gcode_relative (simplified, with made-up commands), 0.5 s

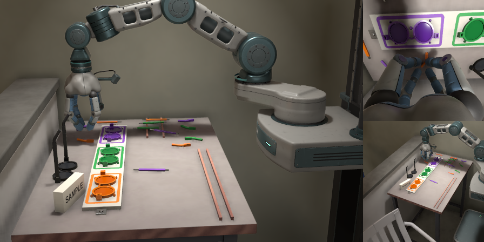R 666 -139 56, -1 0 -100, 75 66 -1, 21, tips 0 -20 157, 20 0 157, 0 20 158, -20 0 157. Base. Camera 540 1222 494, -11 -94 -31, -99 12 0

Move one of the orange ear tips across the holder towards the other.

G91 G1 X1.3 Y6.2 Z-20.4 A0.0 B0.0 C-0.5 S20.7
